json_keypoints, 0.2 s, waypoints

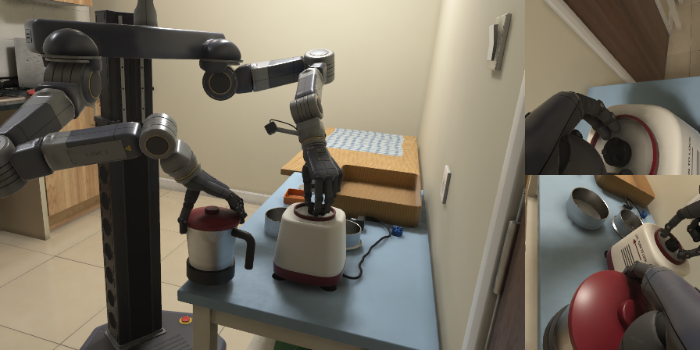R 422 -53 142, 0 0 -100, 9 100 0, 96, tips 15 -10 122, 21 120 114, 4 117 118, -12 116 116, -28 113 96. L 521 176 169, 0 0 -100, -93 36 0, 43, tips 16 -18 124, 24 -75 125, 6 -75 125, -10 -40 66, -22 -39 59. Base. Camera 1133 -525 516, -72 63 -29, 65 76 5
{"right": {"points": [422.0, -53.2, 262.4, 416.9, -111.1, 142.4, 427.4, 4.4, 142.4], "thumb": [15.1, -10.2, 121.6], "index": [21.4, 119.6, 114.0], "middle": [4.2, 117.1, 118.1], "ring": [-12.4, 115.6, 116.2], "little": [-27.5, 112.6, 96.3]}, "left": {"points": [521.6, 175.5, 288.6, 491.9, 187.0, 168.7, 550.5, 164.6, 168.5], "thumb": [15.5, -17.8, 124.3], "index": [23.9, -75.4, 125.2], "middle": [6.3, -75.5, 125.1], "ring": [-9.8, -40.4, 65.8], "little": [-21.6, -39.1, 59.2]}, "base": [0.0, 0.0, 0.000]}

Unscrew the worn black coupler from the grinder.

{"right": {"points": [421.8, -53.2, 263.9, 416.9, -111.0, 143.9, 427.4, 4.5, 143.9], "thumb": [12.3, 29.9, 122.6], "index": [19.1, 98.2, 121.0], "middle": [5.2, 99.3, 121.7], "ring": [-10.4, 106.5, 119.2], "little": [-27.8, 113.7, 95.1]}, "left": {"points": [522.1, 176.4, 288.0, 496.4, 195.1, 168.1, 546.9, 158.4, 167.8], "thumb": [15.7, -17.8, 123.5], "index": [23.6, -76.0, 125.3], "middle": [6.3, -76.1, 125.0], "ring": [-9.8, -40.5, 65.1], "little": [-21.4, -39.1, 59.2]}}
